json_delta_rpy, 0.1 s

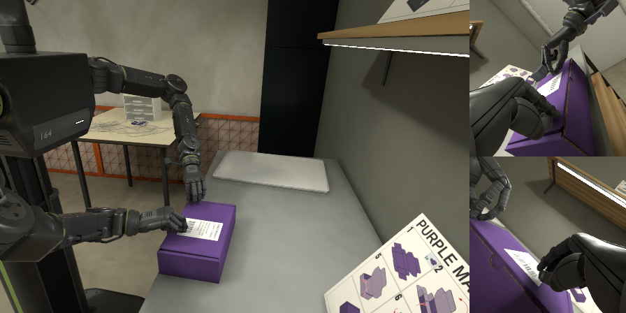R 454 -43 915, 61 29 -74, 67 32 67, 0, tips 13 37 103, 21 46 106, 6 45 105, -8 34 53, -18 33 48. L 432 105 908, 17 -34 -92, -39 84 -38, 0, tips 10 -39 99, 21 -38 104, 3 -43 104, -11 -42 102, -23 -44 92. Base. Camera 687 -594 1392, -15 90 -40, 98 18 3

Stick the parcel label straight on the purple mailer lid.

{"right": {"position": {"x": -7.8, "y": -17.9, "z": 13.1}, "rotation": {"roll": -1.0, "pitch": 1.4, "yaw": 2.9}, "grip": 0.56, "thumb": {"thumb_x": -0.1, "thumb_y": -4.6, "thumb_z": -0.2}, "index": {"index_x": -1.0, "index_y": 3.6, "index_z": -0.9}, "middle": {"middle_x": -0.9, "middle_y": 2.2, "middle_z": -1.5}, "ring": {"ring_x": 0.0, "ring_y": 1.0, "ring_z": 0.7}}, "left": {"position": {"x": 0.2, "y": -0.4, "z": 1.0}, "thumb": {"thumb_x": 0.4, "thumb_y": 0.5, "thumb_z": 1.3}}}
